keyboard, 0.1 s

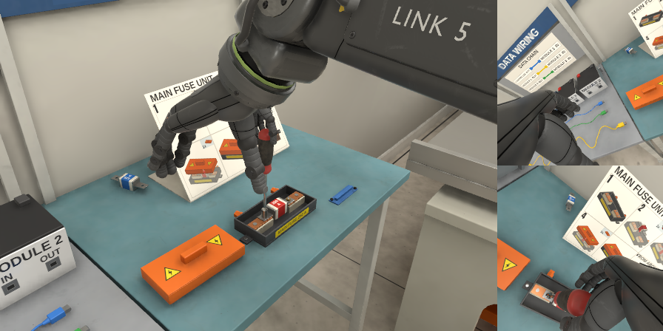R 33 406 785, 23 92 -31, -55 38 74, 42, tips 13 12 104, 18 67 106, 3 67 105, -10 66 103, -23 68 92. L -35 223 358, 0 100 0, 89 0 -46, 81, tips 13 10 103, 18 -89 104, 3 -90 105, -11 -90 102, -24 -88 86. Base. Camera 648, 0 51 86, 100 1 0

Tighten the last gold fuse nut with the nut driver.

R> q12
